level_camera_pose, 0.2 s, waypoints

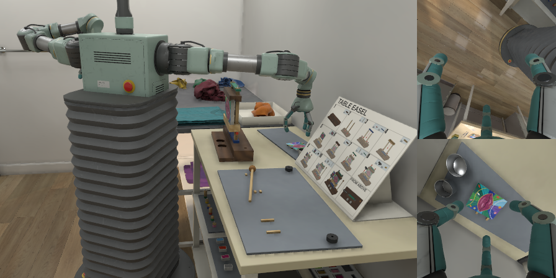R 415 477 1505, 1 100 0, -40 0 92, 93, tips 0 -54 147, 47 27 147, -48 27 147. L -539 289 1743, 0 100 -1, 95 0 -32, 142, tips 0 82 146, 72 -41 146, -72 -41 146. Base. Camera 571, 1 33 94, 100 -2 0
R604619626501600500460500592093t500500500i500500500m500500500 L365572686500600499595500468142t500500500i500500500m500500500 B500500500

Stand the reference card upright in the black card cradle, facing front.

R606622623500600500463500593094 Lt500500501i499500500
